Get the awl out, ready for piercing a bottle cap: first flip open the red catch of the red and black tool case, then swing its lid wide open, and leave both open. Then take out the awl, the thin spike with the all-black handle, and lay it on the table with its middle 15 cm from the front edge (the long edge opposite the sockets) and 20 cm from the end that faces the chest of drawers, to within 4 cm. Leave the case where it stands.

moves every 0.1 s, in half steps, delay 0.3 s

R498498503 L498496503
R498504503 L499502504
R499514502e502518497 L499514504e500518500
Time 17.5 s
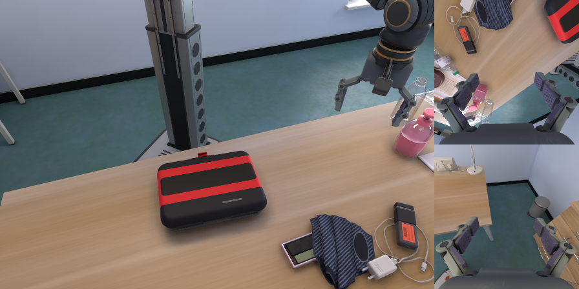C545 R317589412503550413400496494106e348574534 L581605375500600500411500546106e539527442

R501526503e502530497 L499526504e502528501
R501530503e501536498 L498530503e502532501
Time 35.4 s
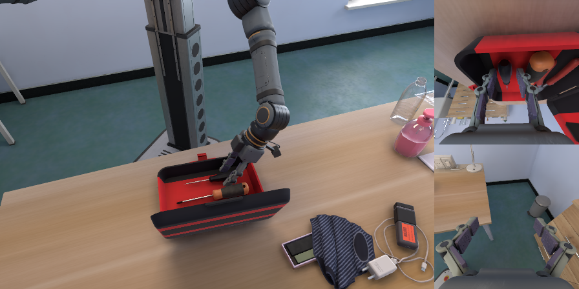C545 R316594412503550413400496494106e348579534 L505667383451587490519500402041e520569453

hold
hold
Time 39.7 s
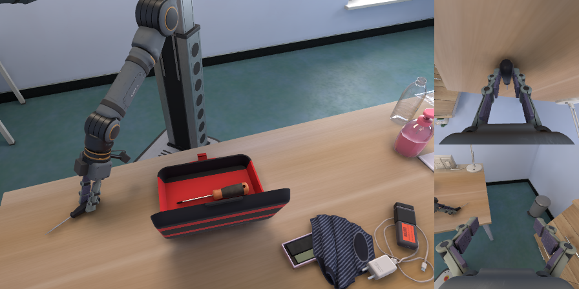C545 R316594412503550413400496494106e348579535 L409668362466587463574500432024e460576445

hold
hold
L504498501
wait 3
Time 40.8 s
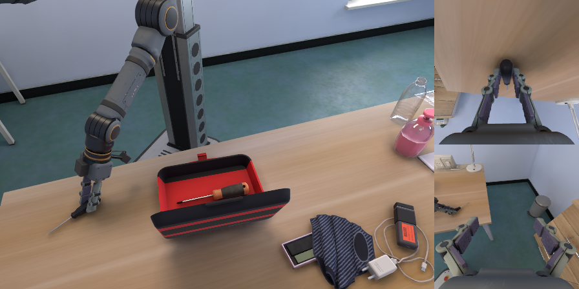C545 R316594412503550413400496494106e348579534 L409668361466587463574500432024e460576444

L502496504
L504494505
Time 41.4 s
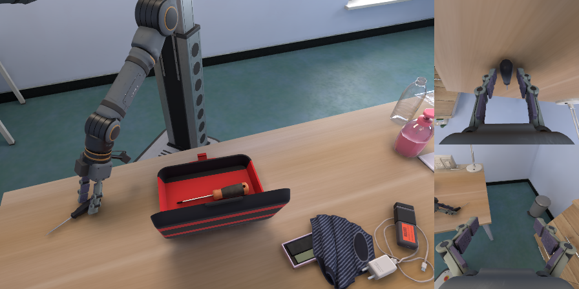C545 R316594412503550413400496494106e348579534 L409668361466587463574500432042e460576445

L527400528
L527400528
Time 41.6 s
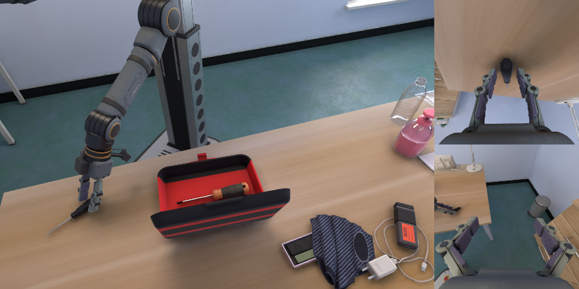C545 R316594412504550413400496494106e348579534 L410666362467587463574500432042e462578448

L520414523
L517434518
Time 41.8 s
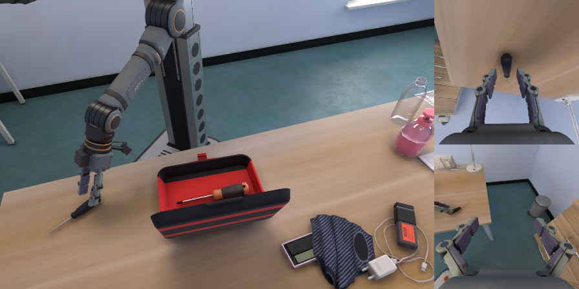C545 R316594412504550413400496494106e348579534 L412659364467587463574500432042e466581453

L509458511
hold
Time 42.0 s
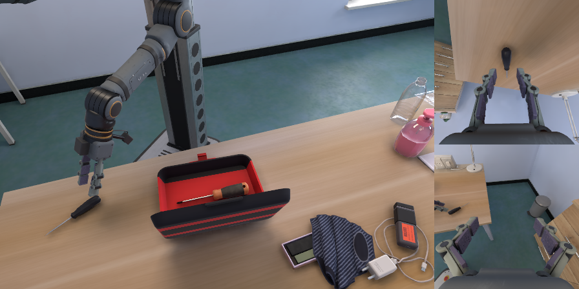C545 R316594412504550413400496494106e348579534 L414651366467587463574500432044e469583458

hold
L502496501
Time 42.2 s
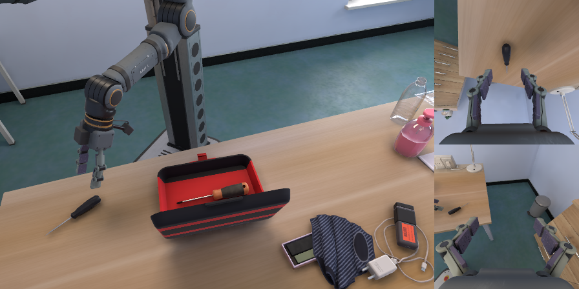C545 R316594412503550413400496494106e348579534 L415645368467587463574500432066e471585461

hold
hold
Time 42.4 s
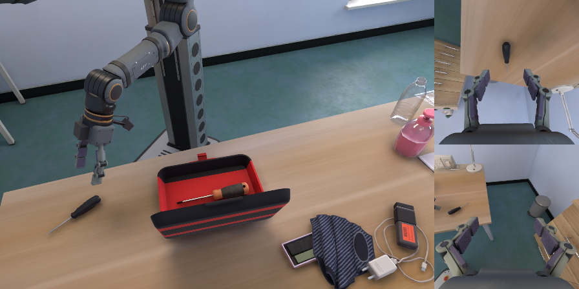C545 R316594412503550413400496494106e348579534 L416643369467587463574500432070e472585462

hold
hold
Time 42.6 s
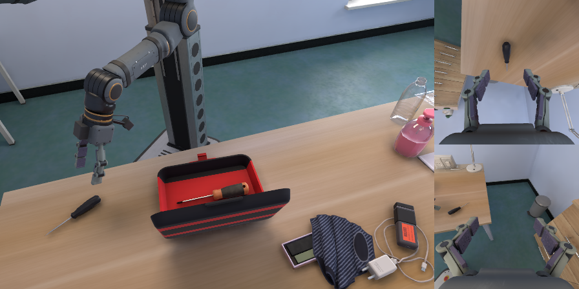C545 R316594412503550413400496494106e348579534 L416643369467587463574500432070e472585462

L500498500
hold
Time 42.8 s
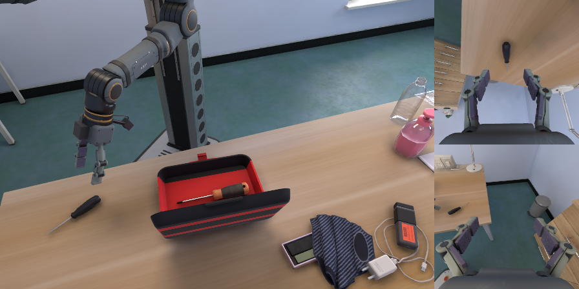C545 R316594412503550413400496494106e348579534 L416643368467587463574500432070e472585462

hold
hold
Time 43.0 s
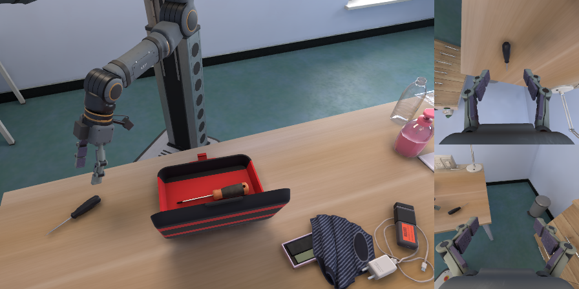C545 R316594412503550413400496494106e348579534 L416643368467587463574500432070e472585462

hold
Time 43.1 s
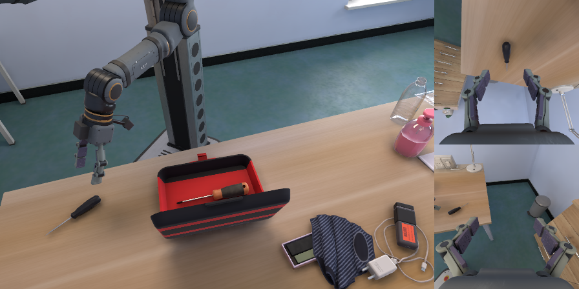C545 R316594412503550413400496494106e348579534 L416643368467587463574500432070e472585462

hold
hold
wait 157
done
